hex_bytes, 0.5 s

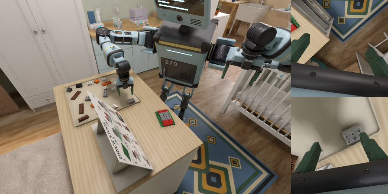R -126 665 768, 1 100 -1, 98 0 21, 78. L 442 397 573, 0 100 0, 89 0 -45, 110. Base. Camera 1583, 1 67 74, 100 -2 0

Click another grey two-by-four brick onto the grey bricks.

B7D3067EB80080C85C4BA800800800800800800000800800800
